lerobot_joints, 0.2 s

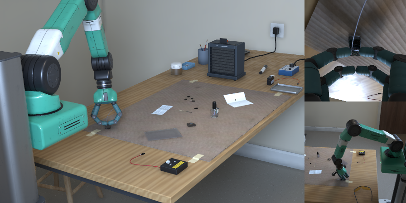R joints -17 57 103 -11 33 74, 479 103 15, -18 -17 -97, 69 -72 0, 12, tips 18 -14 131, 18 14 131, -18 8 128, -18 -8 128. Torso joints 804. Camera -916 -1122 752, 77 55 -33, 57 -82 -4
{"j1.pos": -17.4, "j2.pos": 57.2, "j3.pos": 102.7, "j4.pos": -11.3, "j5.pos": 33.3, "j6.pos": 73.7, "grip.pos": 9, "thumb_x.pos": 18.4, "thumb_y.pos": -13.7, "thumb_z.pos": 131.1, "index_x.pos": 18.4, "index_y.pos": 14.2, "index_z.pos": 131.0, "middle_x.pos": -18.4, "middle_y.pos": 8.1, "middle_z.pos": 127.8, "ring_x.pos": -18.4, "ring_y.pos": -7.7, "ring_z.pos": 128.1, "t1.pos": 804.1}

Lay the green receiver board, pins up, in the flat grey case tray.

{"j1.pos": -17.3, "j2.pos": 57.5, "j3.pos": 102.6, "j4.pos": -11.3, "j5.pos": 33.1, "j6.pos": 73.7, "grip.pos": 0, "thumb_x.pos": 18.4, "thumb_y.pos": -9.7, "thumb_z.pos": 128.8, "index_x.pos": 18.4, "index_y.pos": 7.1, "index_z.pos": 127.7, "middle_x.pos": -18.4, "middle_y.pos": 8.4, "middle_z.pos": 127.9, "ring_x.pos": -18.4, "ring_y.pos": -8.4, "ring_z.pos": 128.2, "t1.pos": 804.1}
